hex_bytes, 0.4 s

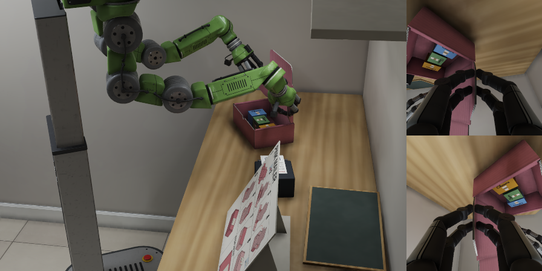R 280 910 1840, 34 75 57, -88 5 47, 0, tips 19 -7 146, 18 7 146, -18 9 146, -18 -5 145. L 197 910 2125, 58 75 -31, 51 -4 86, 0, tips 18 8 146, 18 -5 146, -18 -9 146, -18 5 146. Base. Camera 1931, -1 48 88, 100 3 0

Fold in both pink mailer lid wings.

7B88F4826A26834AF7FED8008008008008008008008128028008008007CE70D80E5C9842527FFF8008008008008008008007EF80B800800800800800800
